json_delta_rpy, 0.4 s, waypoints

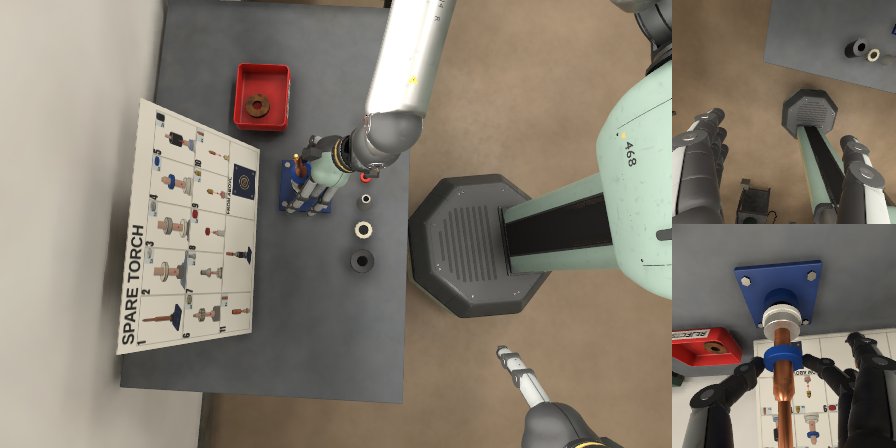R 603 -135 128, 54 -8 -84, 14 99 -1, 40, tips 0 -31 145, 23 78 145, 0 27 146, -23 78 145. L 339 276 345, 0 0 -100, 0 -100 0, 126, tips 0 76 145, 23 -74 147, 0 -74 147, -23 -74 147. Base. Camera 556 78 880, -1 -14 -99, -100 9 0

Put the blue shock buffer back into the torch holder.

{"right": {"position": {"x": -1.5, "y": 0.2, "z": -36.6}, "rotation": {"roll": -0.2, "pitch": -1.6, "yaw": 0.1}, "grip": 0.20, "thumb": {"thumb_x": 0.0, "thumb_y": 4.7, "thumb_z": -0.9}, "index": {"index_x": 0.0, "index_y": -0.1, "index_z": 0.1}, "middle": {"middle_x": 0.0, "middle_y": -7.4, "middle_z": -1.0}, "ring": {"ring_x": 0.0, "ring_y": 0.3, "ring_z": 0.0}}, "left": {"position": {"x": 0.1, "y": 0.2, "z": -0.1}, "rotation": {"roll": 0.0, "pitch": -0.1, "yaw": 0.0}}, "base": {"forward": 0.0, "left": 0.1, "turn_left": 0.0}}
